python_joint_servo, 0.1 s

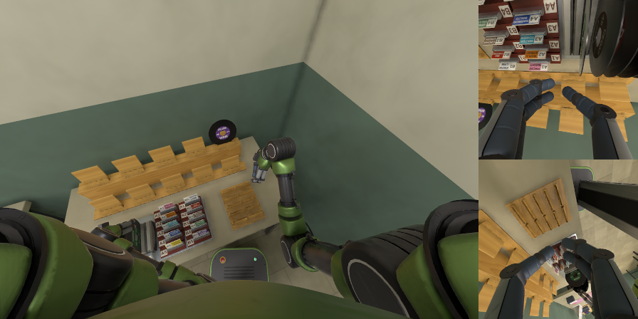R joints -12 5 126 10 -102 -160, 441 -79 324, -25 28 -93, -97 -8 24, 12, tips 0 -15 145, 12 14 147, -12 14 147. L joints 66 -26 136 0 -67 -135, 262 474 250, 49 -1 -87, -16 98 -10, 11, tips 0 15 146, 12 -14 146, -12 -14 147. Torso joints 823. Base. Camera 103 -1 974, 56 -1 -83, -2 -100 0
right.servo_j([-0.208, 0.091, 2.192, 0.176, -1.778, -2.794])
right.gripper.move(0.012)
right.move_thumb(0.000, -0.015, 0.145)
right.move_index(0.012, 0.014, 0.147)
right.move_middle(-0.012, 0.014, 0.147)
left.servo_j([1.153, -0.454, 2.377, -0.006, -1.177, -2.350])
left.gripper.move(0.011)
left.move_thumb(0.000, 0.015, 0.146)
left.move_index(0.012, -0.014, 0.146)
left.move_middle(-0.012, -0.014, 0.147)
torso.move(0.823)
base.move(0.000, 0.000, 0.000)

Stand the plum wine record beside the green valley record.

right.gripper.move(0.011)
right.move_thumb(0.000, -0.014, 0.145)
right.move_index(0.012, 0.013, 0.147)
left.servo_j([0.930, -0.346, 2.378, -0.029, -1.310, -2.332])
left.gripper.move(0.012)
left.move_thumb(0.000, 0.014, 0.145)
left.move_index(0.012, -0.013, 0.146)
